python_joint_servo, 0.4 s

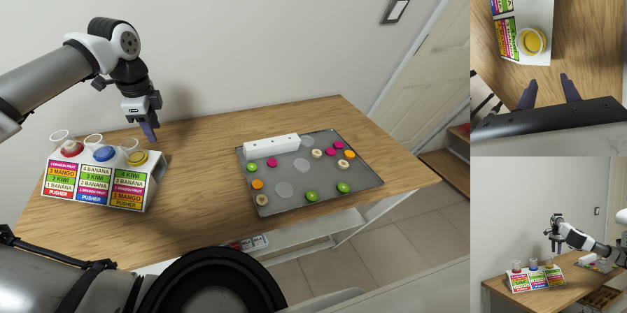R joints -70 112 77 106 66 95 58, 682 95 166, 1 1 -100, 99 -14 1, 46. Torso joints 567. Base. Head -15 49. Camera 245 -21 506, 64 -17 -75, -26 -97 0
arm.servo_j([-1.217, 1.960, 1.348, 1.853, 1.151, 1.664, 1.016])
arm.gripper.move(0.046)
torso.move(0.567)
base.move(0.000, 0.000, 0.000)
head.move(-0.265, 0.853)

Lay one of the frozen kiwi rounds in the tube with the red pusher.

arm.servo_j([-1.090, 1.938, 1.324, 1.996, 1.137, 1.631, 0.448])
